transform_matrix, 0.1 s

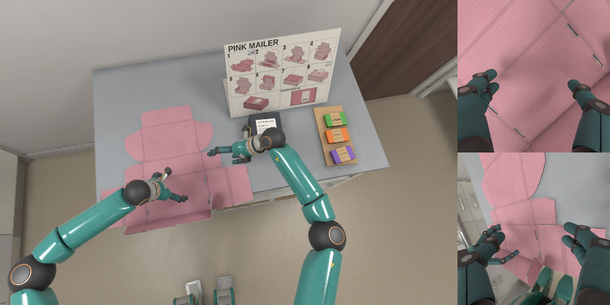R 614 -195 965, 13 61 -78, -12 -77 -62, 92, tips 0 -55 146, 12 55 146, -12 54 147. L 547 12 906, 19 -24 -95, -73 -69 2, 112, tips 0 64 146, 12 -65 147, -12 -65 147. Base. Camera 341 -154 1852, 30 -7 -95, -18 -98 1
right matrix: 0.984 -0.120 0.132 0.614 -0.176 -0.775 0.607 -0.195 0.029 -0.621 -0.784 0.965; gripper: 0.092; thumb: 0.000 -0.055 0.146; index: 0.012 0.055 0.146; middle: -0.012 0.054 0.147
left matrix: 0.661 -0.725 0.192 0.547 -0.686 -0.688 -0.236 0.012 0.303 0.024 -0.953 0.906; gripper: 0.112; thumb: 0.000 0.064 0.146; index: 0.012 -0.065 0.147; middle: -0.012 -0.065 0.147
base: 0.000 0.000 0.000

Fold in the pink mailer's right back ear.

right matrix: 0.977 -0.148 0.152 0.643 -0.212 -0.687 0.695 -0.192 0.002 -0.712 -0.703 0.940
left matrix: 0.512 -0.844 0.163 0.541 -0.792 -0.537 -0.290 0.012 0.332 0.020 -0.943 0.908; gripper: 0.107; thumb: 0.000 0.060 0.146; index: 0.012 -0.062 0.147; middle: -0.012 -0.061 0.147
